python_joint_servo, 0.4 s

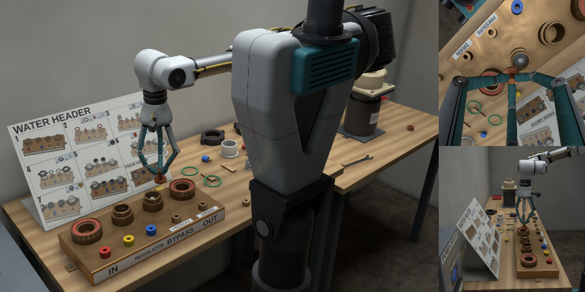R joints 70 29 -89 118 71 -91 69, 459 -10 154, 0 0 -100, 94 34 0, 9, tips 0 -11 198, 9 6 199, -9 6 199. Torso joints 500. Base. Camera -439 560 787, 67 -58 -47, -65 -76 1
arm.servo_j([1.227, 0.503, -1.548, 2.064, 1.233, -1.592, 1.209])
arm.gripper.move(0.009)
arm.move_thumb(0.000, -0.011, 0.198)
arm.move_index(0.009, 0.006, 0.199)
arm.move_middle(-0.009, 0.006, 0.199)
torso.move(0.500)
base.move(0.000, 0.000, 0.000)

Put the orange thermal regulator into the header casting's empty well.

arm.servo_j([1.241, 0.236, -1.573, 1.879, 1.231, -1.594, 1.128])
arm.gripper.move(0.000)
arm.move_thumb(0.000, -0.001, 0.195)
arm.move_index(-0.004, -0.003, 0.193)
arm.move_middle(0.003, -0.002, 0.194)
